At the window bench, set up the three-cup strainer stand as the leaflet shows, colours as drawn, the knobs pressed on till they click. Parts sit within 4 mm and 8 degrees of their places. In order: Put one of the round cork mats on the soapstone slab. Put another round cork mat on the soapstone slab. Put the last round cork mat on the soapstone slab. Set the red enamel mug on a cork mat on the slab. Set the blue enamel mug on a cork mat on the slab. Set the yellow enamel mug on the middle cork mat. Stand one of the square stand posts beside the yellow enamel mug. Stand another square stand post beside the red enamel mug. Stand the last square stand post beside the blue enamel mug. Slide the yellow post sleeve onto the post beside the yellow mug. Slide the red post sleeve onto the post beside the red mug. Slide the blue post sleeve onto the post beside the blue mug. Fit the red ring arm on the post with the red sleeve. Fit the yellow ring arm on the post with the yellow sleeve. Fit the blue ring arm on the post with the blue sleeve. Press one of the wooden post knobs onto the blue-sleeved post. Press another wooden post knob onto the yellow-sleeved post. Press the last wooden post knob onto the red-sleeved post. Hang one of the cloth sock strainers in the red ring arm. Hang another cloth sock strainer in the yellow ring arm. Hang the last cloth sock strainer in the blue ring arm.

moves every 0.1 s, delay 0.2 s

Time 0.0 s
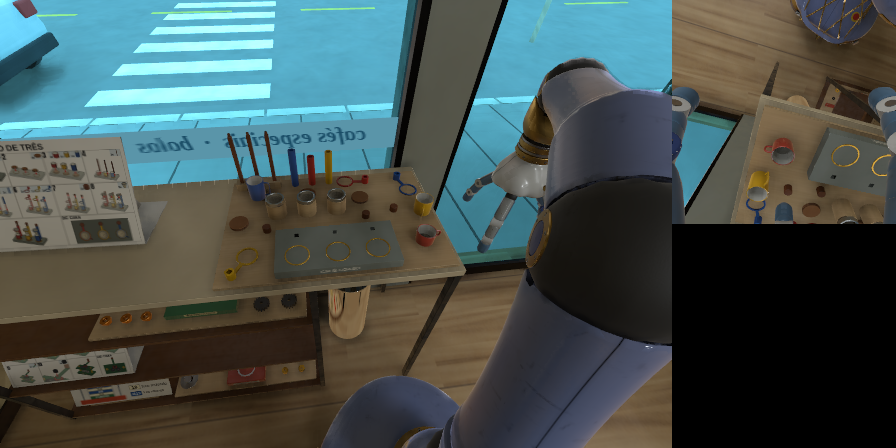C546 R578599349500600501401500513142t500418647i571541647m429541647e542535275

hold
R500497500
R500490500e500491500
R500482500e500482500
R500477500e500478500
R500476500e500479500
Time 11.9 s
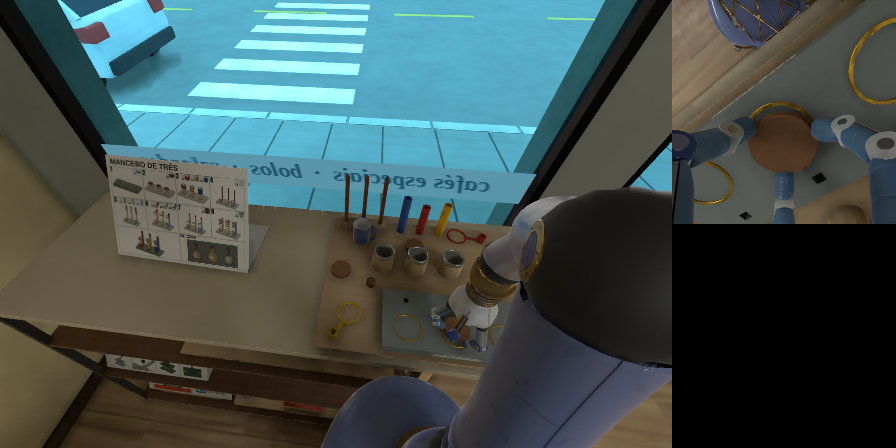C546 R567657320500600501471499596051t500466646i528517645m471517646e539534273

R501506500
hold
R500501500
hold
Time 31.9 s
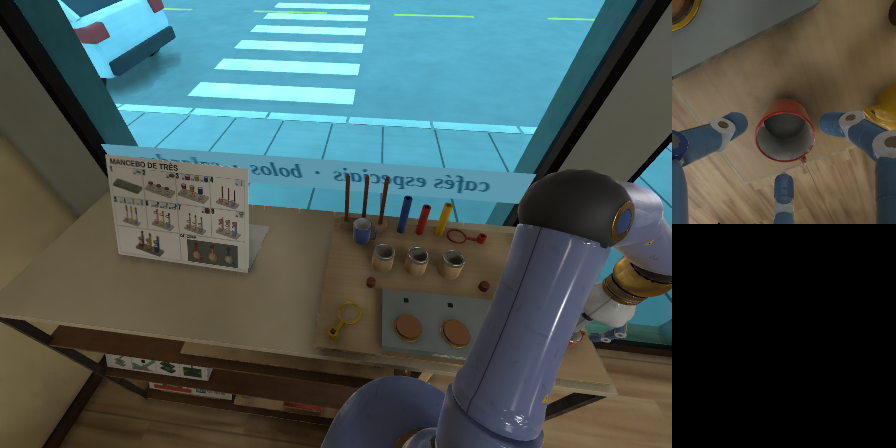C546 R633659320501600500588499548067t500458646i536520647m464521647e564555306

R500503500i501500500
hold
hold
Rt500502501i497499500m503498500
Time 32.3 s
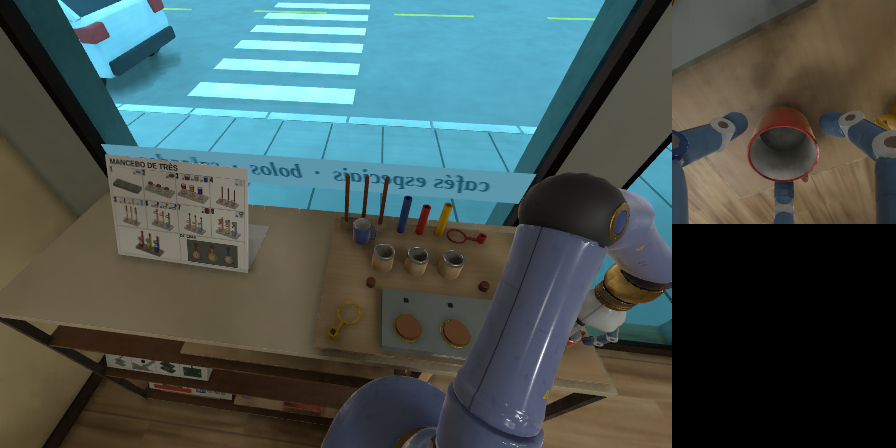C546 R633662321501600500588499548067t500458646i536520647m464521647e565556307

Rt500504501i495498500m505497500
Rt500505501
Rt500505500i495497500m505497500
Rt500506500i495497500m505497500
Rt500506500i495497500m505497500
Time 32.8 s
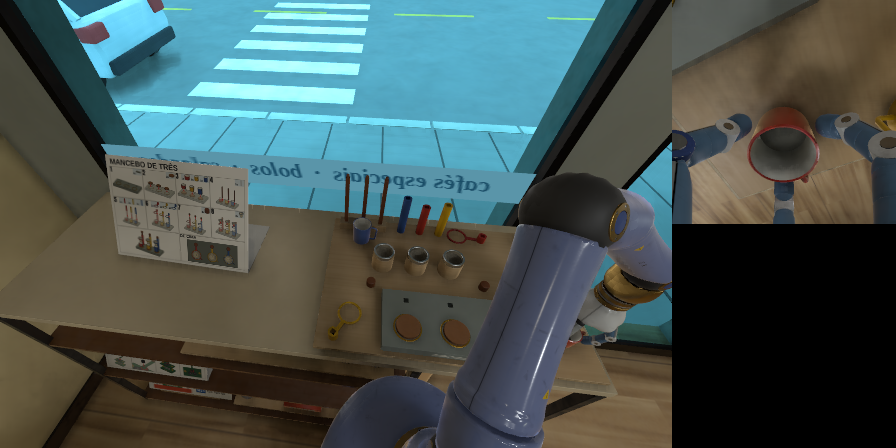C546 R633662321501600500588499548058t500462647i532519647m468518647e565556307

Rt500506500i495497500m505497500
Rt500503499i496498499m504497499
Rt500507497i491494496m510494496
Rt500511496i486491494m515491494
R500499500t500512496i485491494
R500491500
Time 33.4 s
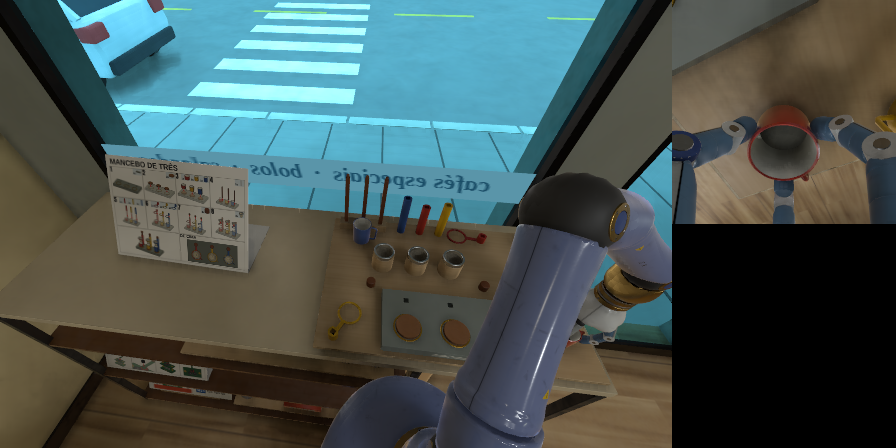C546 R633662321501600500588499548049t500466647i528516647m472516647e565556307

R499481500i486492495
R494471500500501500500
R486467500500503501500
R472473500500506501500e472482488
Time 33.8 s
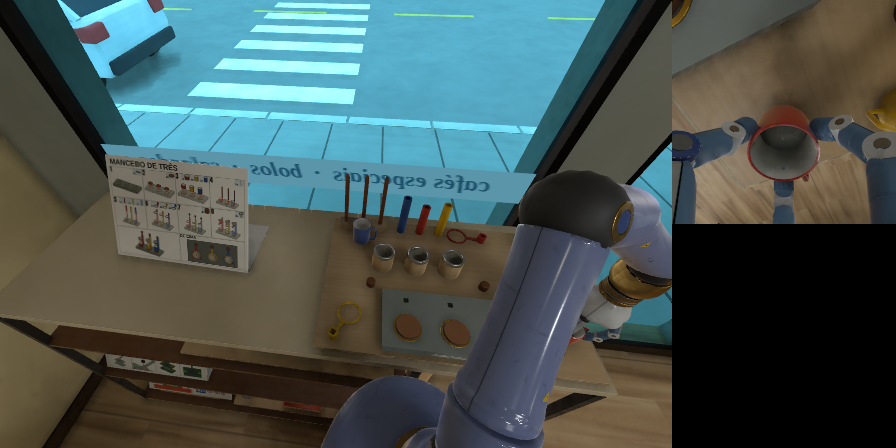C546 R632657321501600501588499548049t500467647i528516646m472516647e564555305

R460483501500509500500
R452492502500510500500
R449498502499511501500
R448501502499511501500
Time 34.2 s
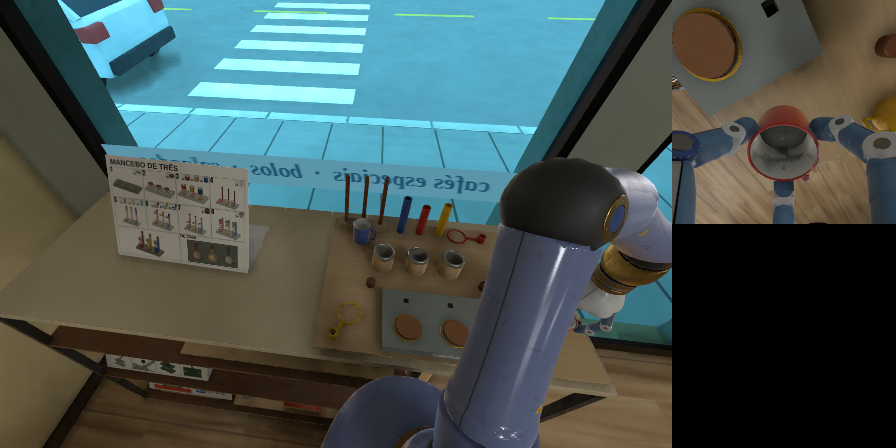C546 R619647321501600501592499539049t500467647i528516646m472516647e552547299

R447501502500511501500
R447501501500511501500
R448501501499511501500e475491475
R448501502499511501500e476493475
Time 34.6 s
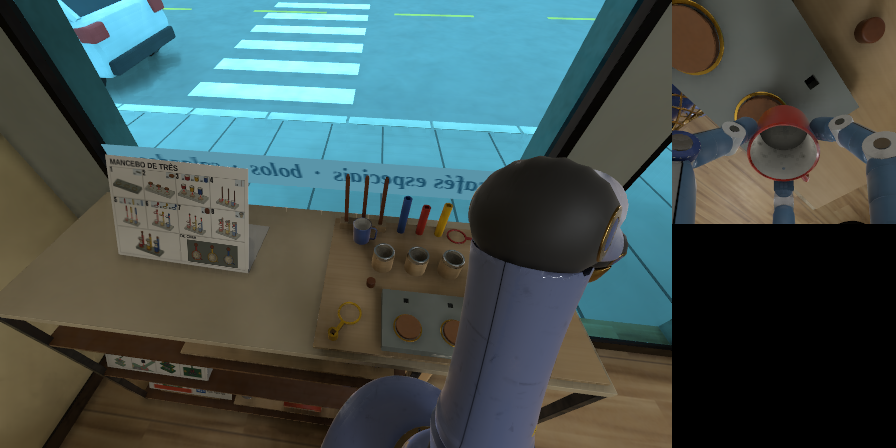C546 R596647322501600501597499523049t500467647i528516646m472516647e539540289

R448500502500511501500e479494473
R448500501500511501500e480495475
R448500501500511501500e476499479
R447501502500511501500e470503483
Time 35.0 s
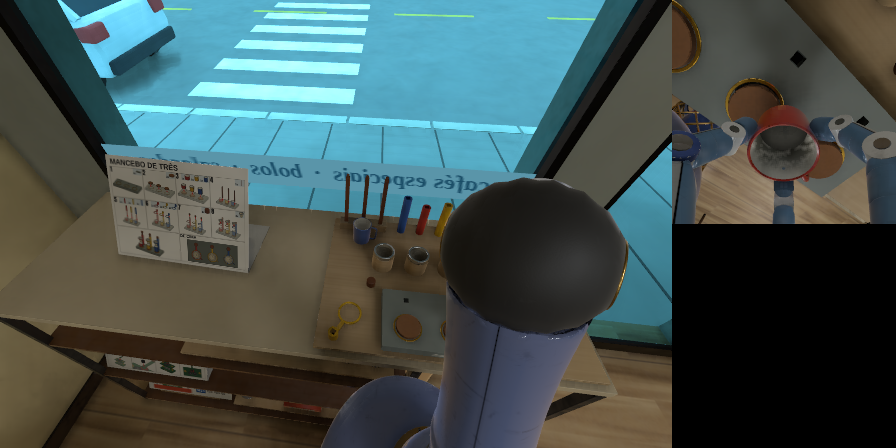C546 R574647322501600501600499506049t500467647i528516646m472516647e528536277

R448500502500511501500e466506485
R453500502500510501500e467508487
R460501502500508501500e473508489
R472502501500506501500e483506493
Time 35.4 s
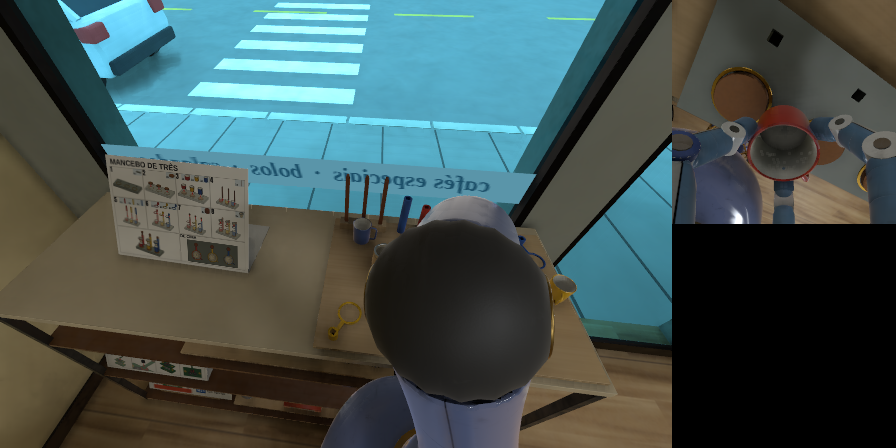C546 R551648323501600501599499489049t500467647i528516646m472516647e515537269

R484504501
R493503501500501501500
hold
hold
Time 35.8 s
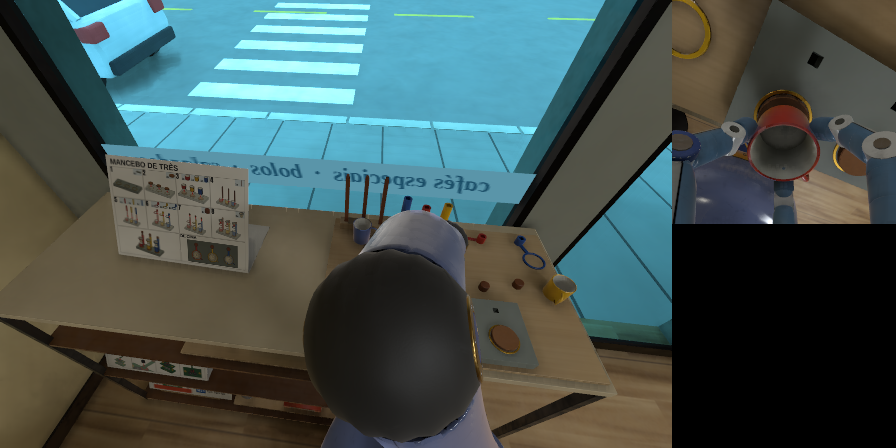C546 R541649323501600501598500482049t500467647i528516646m472516647e506540265

R500500500
R500501500
R501504499499500500500
R501507498
R501508499
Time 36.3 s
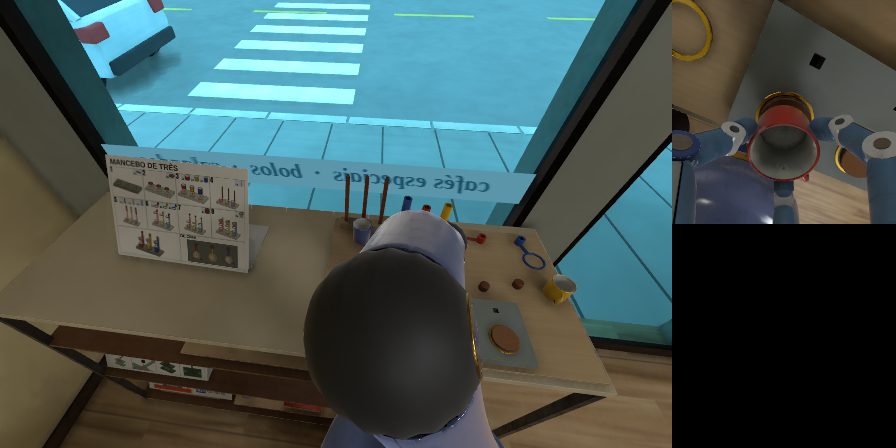C546 R540650323500600501598500482049t500467647i528516646m472516647e506540266

R501507500
R501504500m515493495
hold
hold
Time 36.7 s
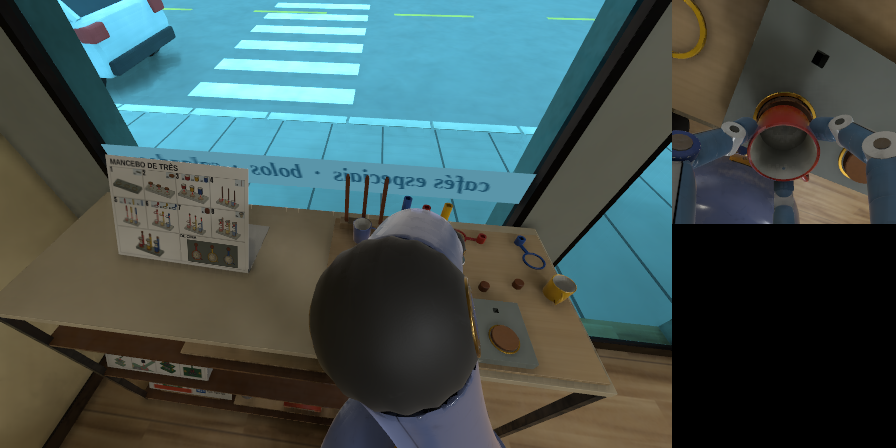C546 R541653323500600500598500481048t500467646i528516646m472516647e507540268

R500501500t500509497i489494496m511495496
R500501500500499499500t500503499i496498499m504498499
Rt500499500i501500500m499500500
R500501500500500500500t500499500i501500500
Rt500498500i501501500m499501500
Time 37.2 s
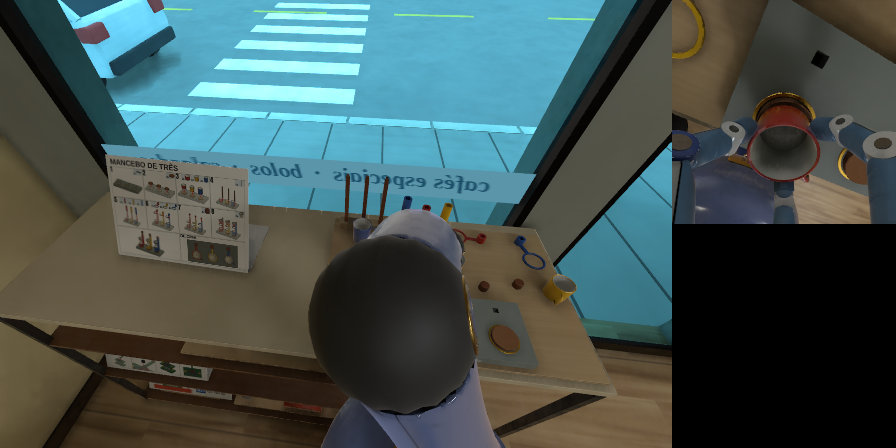C546 R541653323501600500598499482050t500466646i529516646m472516647e506540268

R500498500t500498500i502501500m498501500
R500490500t500494500i505503500m494504500
R500482500t500494500i506504500m493504500
R500476501i505503500m495503500
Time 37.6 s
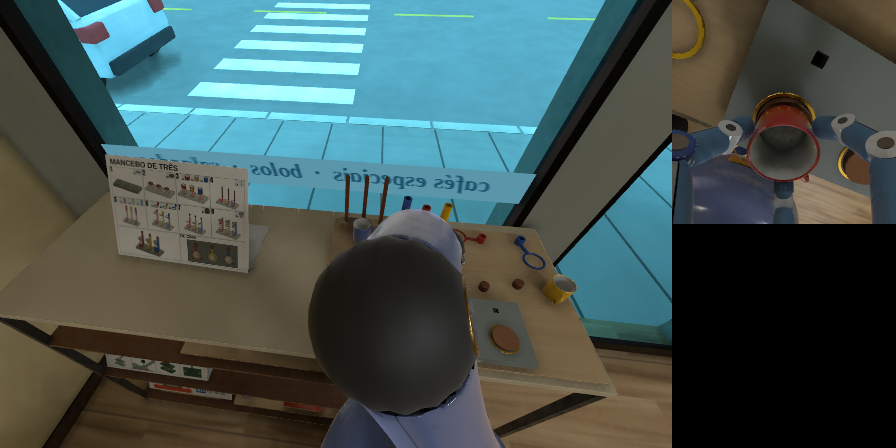C546 R541652322500600500598500482055t500464647i530517647m470517647e507540268

R499475503500498500500
R497484511499494499500
R495494519499489499500
R492499530500483499500
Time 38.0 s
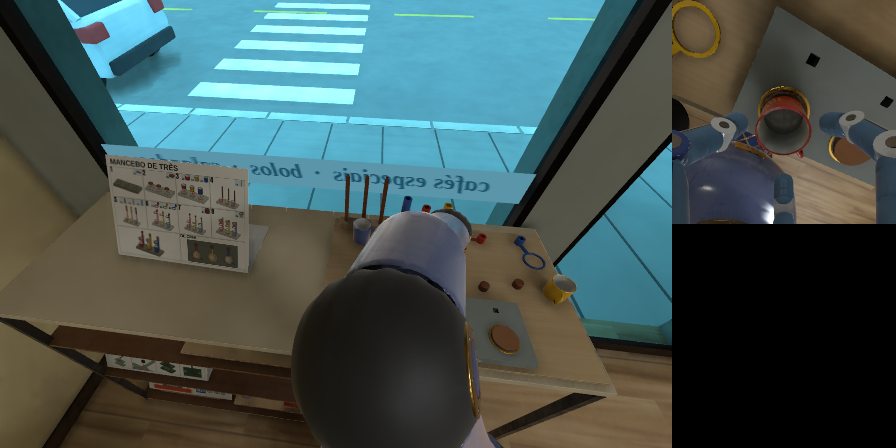C546 R540643324501600501599499484067t500459646i536521647m464520647e505540262

R489501538500477498500
R487502545501474497500
R486502549501472498500
R486502550501471498500
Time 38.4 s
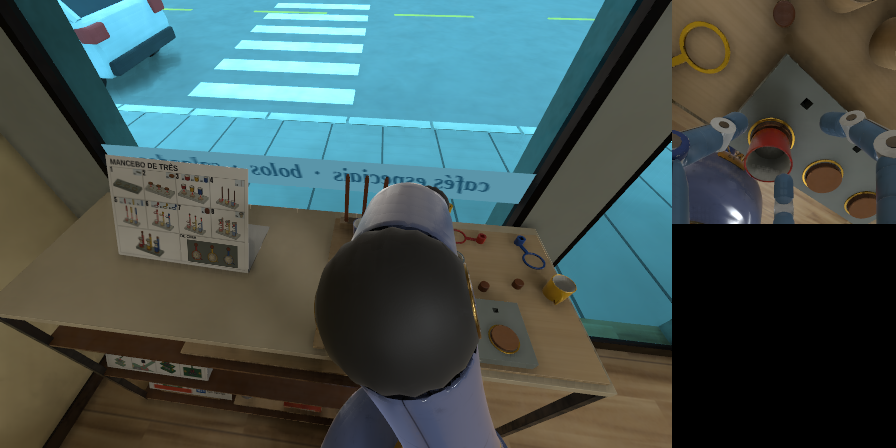C546 R536642338504600500599496513067t500458646i536521647m464520647e507540270

R486503550502470498500e493516532
R485503550503470499500e494517531
R485503550503471499500
R486503550503470499500
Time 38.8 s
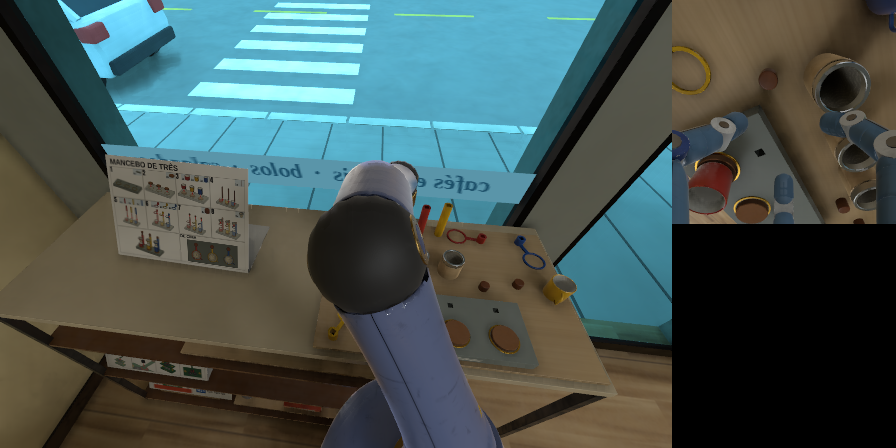C546 R530643359507600503584493554067t500458646i536521647m464520647e505546285

R486503550503470499500
R487503549503471499500
R487503547503472499500
R488502540503476500500
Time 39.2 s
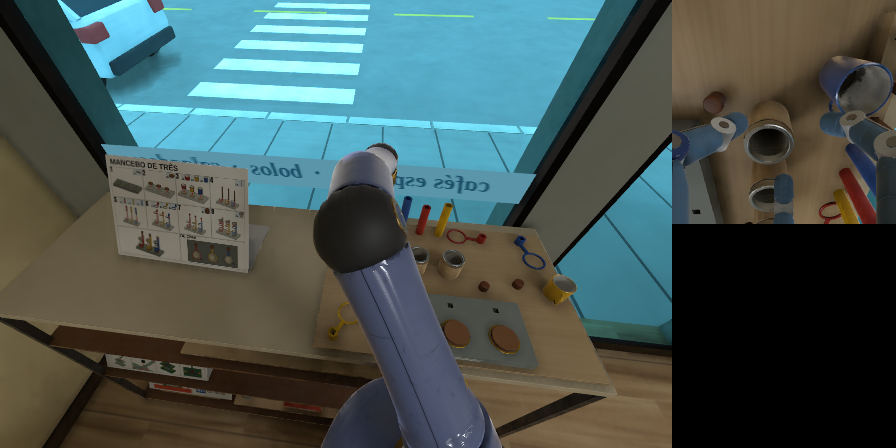C546 R523645384506599509548490587067t500458646i536521647m464520647e505557302

R491502533503481500500
R494504523503487500500
R496505513502492501500
R498503506501496501500
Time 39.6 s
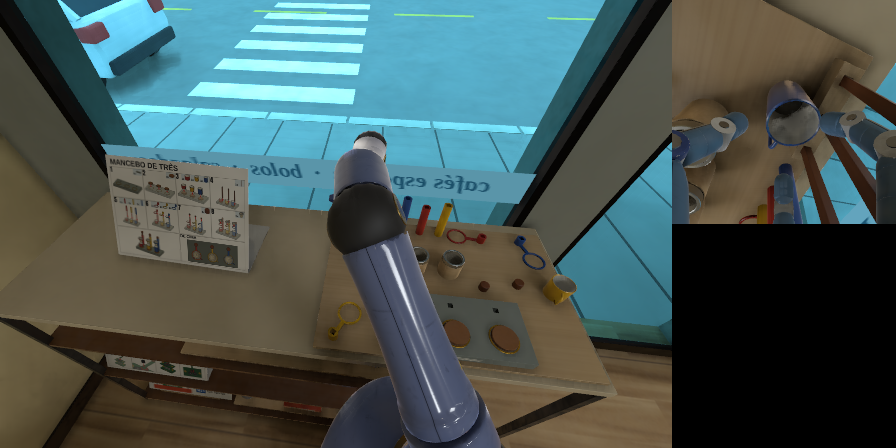C546 R519646397504599513523487596067t500458646i536521647m464520647e508563310

hold
hold
hold
R499505498e495502498
